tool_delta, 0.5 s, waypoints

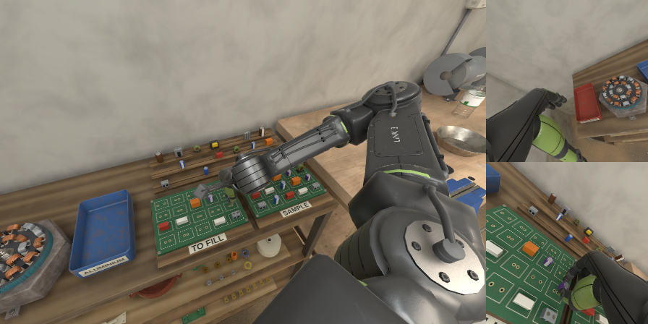R -37 503 384, 1 100 1, -40 -1 92, 1, tips 15 36 124, 16 62 125, 7 44 66, -9 40 58, -21 41 53. L -569 215 1, 0 100 0, 66 0 -75, 96, tips 15 12 123, 21 -106 124, 4 -106 125, -13 -107 122, -28 -104 102. Base. Head -42 43. Camera 544, 0 69 73, 100 0 0

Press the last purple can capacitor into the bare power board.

R501496501500500500499t502513496i502488496m500501497r500501498l500501498 L500500501500500500500 B500500500
